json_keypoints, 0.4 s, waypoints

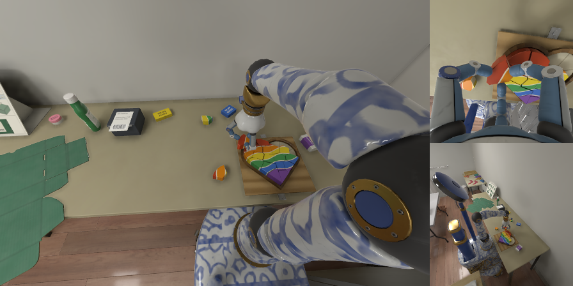R 350 18 76, 0 1 -100, -38 -92 -1, 32, tips 0 -25 133, 21 11 133, -19 12 133. Base. Camera 13 147 535, 59 -4 -81, -6 -100 0
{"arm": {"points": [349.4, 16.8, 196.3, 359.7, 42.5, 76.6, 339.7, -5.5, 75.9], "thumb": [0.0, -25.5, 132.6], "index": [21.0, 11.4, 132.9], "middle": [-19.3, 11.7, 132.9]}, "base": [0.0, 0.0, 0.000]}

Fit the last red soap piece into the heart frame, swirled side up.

{"arm": {"points": [368.4, -92.7, 192.4, 384.8, -82.3, 72.5, 353.2, -101.7, 72.2], "thumb": [0.0, -16.4, 127.6], "index": [8.0, 4.6, 124.9], "middle": [-7.4, 3.7, 124.9]}, "base": [-0.1, 0.1, 0.000]}
